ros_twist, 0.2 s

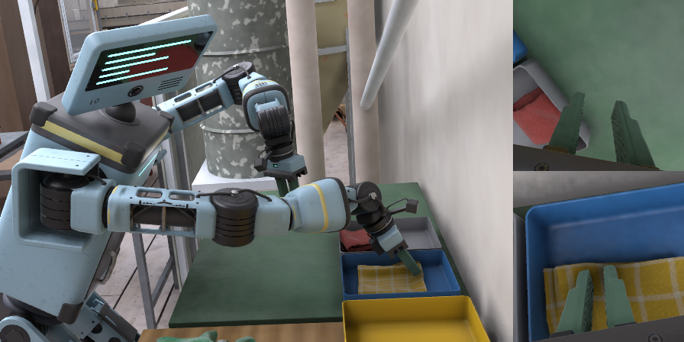R 771 -68 31, 54 1 -84, 8 -100 4, 13. L 498 73 152, 13 1 -99, -71 70 -9, 28. Base. Camera 599 -1442 720, -11 95 -30, 99 9 -9

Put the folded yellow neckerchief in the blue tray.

right_twist: {linear: {x: -0.021, y: -0.008, z: 0.092}, angular: {x: -0.01, y: 0.04, z: 0.00}}
right_gripper: {position: 0.021}
left_twist: {linear: {x: 0.000, y: 0.000, z: 0.000}, angular: {x: 0.00, y: 0.00, z: 0.00}}
left_gripper: {position: 0.028}
cmd_vel: {linear: {x: 0.000, y: 0.000}, angular: {z: 0.00}}
